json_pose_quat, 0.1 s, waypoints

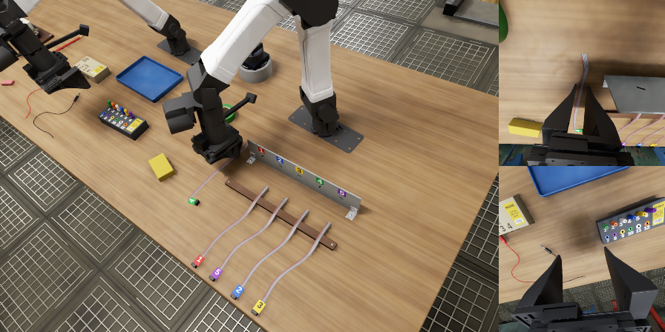R 398 -294 980, -7 2 -100, 2 100 2, 75. L 269 175 876, 9 1 -100, 7 100 2, 19. Camera 581 661 1584, -34 -48 -80, -68 72 -14
{"right": {"position": [0.398, -0.294, 0.980], "rotation": [0.036, -0.008, -0.999, -0.010], "gripper": 0.075}, "left": {"position": [0.269, 0.175, 0.876], "rotation": [0.046, 0.035, 0.998, 0.008], "gripper": 0.019}}

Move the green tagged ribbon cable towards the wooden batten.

{"left": {"position": [0.269, 0.174, 0.873], "gripper": 0.014}}
